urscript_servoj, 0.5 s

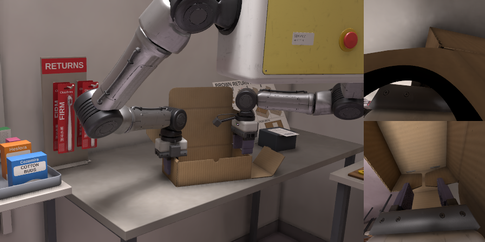R joints 36 31 -65 100 45 -90 -32, 437 -134 89, 1 0 -100, 100 1 1, 55. L joints 35 30 -69 94 43 -82 59, 429 135 36, 0 0 -100, 2 -100 0, 9. Torso joints 470. Base. Camera -763 543 496, 91 -34 -23, -34 -94 4
servoj([0.6309, 0.5416, -1.1390, 1.7520, 0.7828, -1.5640, -0.5514]) # right
rq_move(106) # right
servoj([0.6023, 0.5189, -1.2098, 1.6376, 0.7456, -1.4349, 1.0344]) # left
rq_move(231) # left
set_torso([0.470])
set_base([0.000, 0.000, 0.0000])

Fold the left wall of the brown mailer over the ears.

servoj([0.6232, 0.5419, -1.1443, 1.7404, 0.7800, -1.5525, -0.5576]) # right
rq_move(107) # right
servoj([0.5870, 0.5076, -1.2200, 1.5930, 0.7319, -1.3962, 1.0203]) # left
rq_move(232) # left
set_torso([0.467])
set_base([0.000, 0.000, -0.0001])
